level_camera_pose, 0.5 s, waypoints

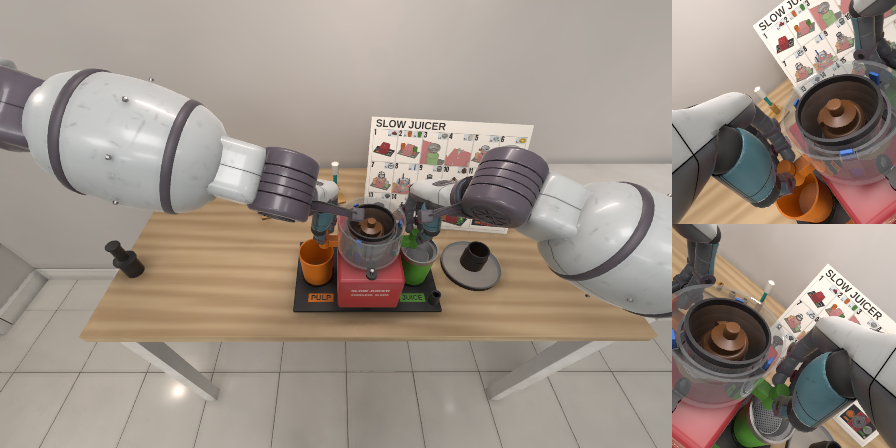R 177 468 404, 0 100 2, -18 -2 98, 8, tips 22 43 152, 34 75 154, 8 69 153. L -27 468 404, 0 100 1, -17 1 -99, 10, tips 20 -43 152, 33 -75 154, 8 -71 153. Base. Head 0 48. Camera 646, 0 74 67, 100 0 0
R544617351500600502482498598008t500500500i500500500m500500500 L493617351500600501483501401010t500500500i500500500m500500500 B500500500 E500500

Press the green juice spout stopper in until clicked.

R544618351500600500482500598000t503525491i497486495m500488495 L493618351500600499483499401000t504474490i498512495m499513494
